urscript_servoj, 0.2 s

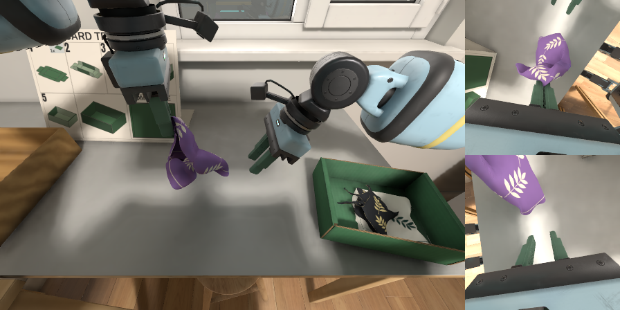R joints 127 37 -81 107 103 -71 -21, 505 -51 856, 0 49 -87, 100 1 1, 31. L joints 147 29 -82 99 112 -104 -4, 484 110 968, -1 0 -100, -98 -21 2, 2. Torso joints 247. Base. Head 0 46. Camera 243 0 1147, 70 0 -72, 0 -100 0
servoj([2.2217, 0.6467, -1.4189, 1.8711, 1.7993, -1.2361, -0.3650]) # right
rq_move(184) # right
servoj([2.5615, 0.5052, -1.4373, 1.7264, 1.9467, -1.8123, -0.0670]) # left
rq_move(251) # left
set_torso([0.247])
set_base([0.000, 0.000, 0.0000])
set_head([-0.0010, 0.7986])

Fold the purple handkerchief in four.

servoj([2.5669, 0.5070, -1.4427, 1.7341, 1.9611, -1.8071, 0.0348]) # left
rq_move(255) # left
set_base([0.000, 0.000, -0.0001])
